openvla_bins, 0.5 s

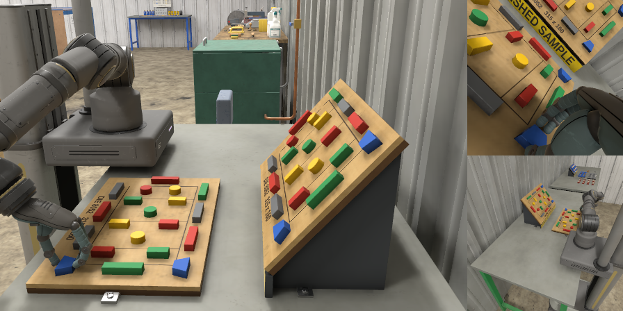R -269 166 708, 4 93 36, 100 -2 -6, 25, tips 12 21 104, 17 58 105, 4 58 105. Base. Camera 433, -1 -94 -34

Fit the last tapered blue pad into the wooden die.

125 65 134 128 128 128 188 129 117 128 128 140 128 128 139 129 128 128 128
